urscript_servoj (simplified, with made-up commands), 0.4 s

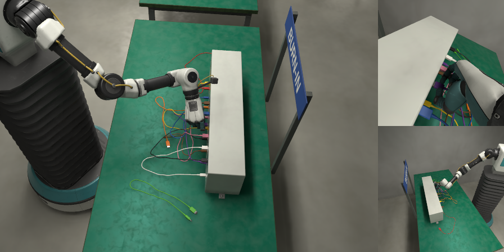R joints 9 47 61 6 -89 132, 285 -723 112, 15 -26 -95, -79 -61 4, 5, tips 18 32 107, 19 58 109, 7 45 62, -10 43 56, -22 42 50. Torso joints 439. Base. Camera -457 -1180 1344, 47 33 -82, 62 -79 3
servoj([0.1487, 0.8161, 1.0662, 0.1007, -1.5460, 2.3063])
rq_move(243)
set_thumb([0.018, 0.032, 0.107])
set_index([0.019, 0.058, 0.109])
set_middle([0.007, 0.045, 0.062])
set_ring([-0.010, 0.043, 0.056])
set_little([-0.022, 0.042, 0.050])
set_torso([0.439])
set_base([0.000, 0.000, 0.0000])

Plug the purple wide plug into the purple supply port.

servoj([0.1810, 0.8223, 1.0371, 0.1335, -1.5509, 2.2873])
rq_move(255)
set_thumb([0.020, 0.048, 0.097])
set_index([0.023, 0.038, 0.094])
set_middle([0.007, 0.044, 0.063])
set_ring([-0.011, 0.042, 0.056])
set_little([-0.022, 0.042, 0.051])
